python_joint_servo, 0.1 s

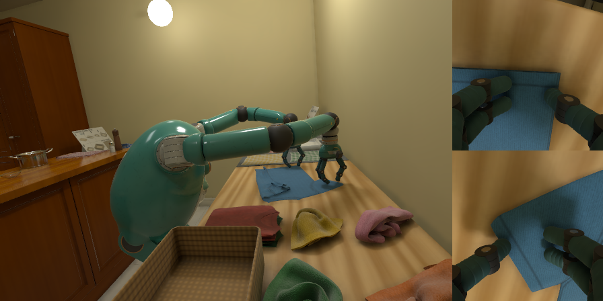R joints 119 37 -74 52 90 -92 -143, 664 -86 808, 0 0 -100, -100 -9 0, 32, tips 0 -25 145, 12 23 146, -12 24 146. L joints 126 66 -97 84 -75 78 40, 598 223 802, -1 -1 -100, 100 -5 -1, 32, tips 0 25 146, 12 -24 146, -12 -23 147. Torso joints 321. Base. Camera 256 -1035 1156, 0 98 -18, 99 -2 -12
right.servo_j([2.081, 0.639, -1.287, 0.916, 1.578, -1.602, -2.497])
right.gripper.move(0.032)
right.move_thumb(0.000, -0.025, 0.145)
right.move_index(0.012, 0.023, 0.146)
right.move_middle(-0.012, 0.024, 0.146)
left.servo_j([2.208, 1.144, -1.688, 1.473, -1.302, 1.361, 0.701])
left.gripper.move(0.032)
left.move_thumb(0.000, 0.025, 0.146)
left.move_index(0.012, -0.024, 0.146)
left.move_middle(-0.012, -0.023, 0.147)
torso.move(0.321)
base.move(0.000, 0.000, 0.000)

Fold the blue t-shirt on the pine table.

right.servo_j([2.076, 0.638, -1.287, 0.916, 1.576, -1.597, -2.497])
right.move_index(0.012, 0.024, 0.146)
left.servo_j([2.204, 1.142, -1.689, 1.473, -1.304, 1.358, 0.701])
left.move_thumb(0.000, 0.026, 0.146)
left.move_index(0.012, -0.024, 0.147)
left.move_middle(-0.012, -0.024, 0.147)
